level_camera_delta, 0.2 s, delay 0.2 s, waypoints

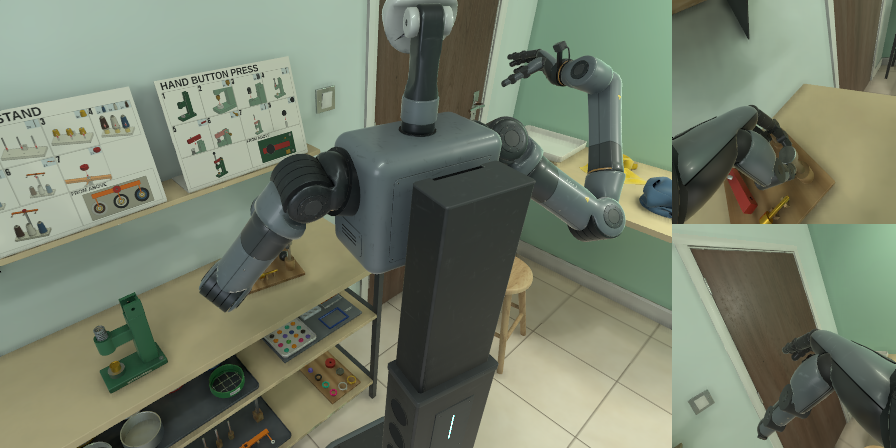R 473 309 1237, -76 42 49, 40 -29 87, 96, tips 17 -13 122, 29 106 123, 6 107 125, -18 107 121. L -169 821 1165, 21 98 4, 21 -1 -98, 11, tips 15 -27 123, 25 -65 124, 6 -44 67, -13 -41 59. Base. Camera 946, -1 54 84, 100 1 0

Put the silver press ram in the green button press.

R499499500 L501499501499499499489t502488497i499511497m500500497r500499498 B500500501
